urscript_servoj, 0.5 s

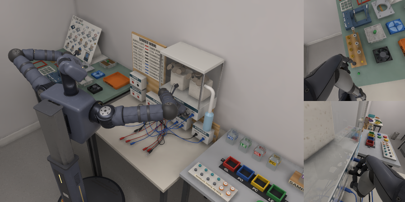R joints 106 62 -122 102 -127 91 -22, 553 -471 977, 44 -12 -89, -26 -97 0, 0, tips 16 37 104, 18 58 108, 7 45 63, -10 43 56, -22 42 51. L joints -12 115 14 126 -81 75 -42, 412 340 1057, 18 -49 -85, 0 -87 50, 72, tips 15 12 123, 16 -106 124, 6 -44 74, -10 -40 66, -21 -39 60. Torso joints 702. Base. Camera -742 -964 2133, 69 40 -61, 51 -86 1
servoj([1.8517, 1.0755, -2.1227, 1.7786, -2.2119, 1.5945, -0.3798]) # right
rq_move(255) # right
set_thumb([0.016, 0.037, 0.104]) # right
set_index([0.018, 0.058, 0.108]) # right
set_middle([0.007, 0.045, 0.063]) # right
set_ring([-0.010, 0.043, 0.056]) # right
set_little([-0.022, 0.042, 0.051]) # right
servoj([-0.2074, 2.0059, 0.2420, 2.2024, -1.4081, 1.3118, -0.7401]) # left
rq_move(63) # left
set_thumb([0.015, 0.012, 0.123]) # left
set_index([0.016, -0.106, 0.124]) # left
set_middle([0.006, -0.044, 0.074]) # left
set_ring([-0.010, -0.040, 0.066]) # left
set_little([-0.021, -0.039, 0.060]) # left
set_torso([0.702])
set_base([0.000, 0.000, 0.0000])

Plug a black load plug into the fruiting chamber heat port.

servoj([1.8354, 1.0452, -2.1137, 1.7182, -2.2017, 1.5677, -0.3967]) # right
set_thumb([0.022, 0.062, 0.087]) # right
set_index([0.024, 0.032, 0.087]) # right
set_middle([0.007, 0.046, 0.062]) # right
set_ring([-0.011, 0.043, 0.056]) # right
set_little([-0.021, 0.042, 0.051]) # right
servoj([-0.2303, 2.0191, 0.2542, 2.1917, -1.4027, 1.3015, -0.7414]) # left
rq_move(65) # left
set_little([-0.022, -0.039, 0.060]) # left
set_base([0.000, 0.000, 0.0005])
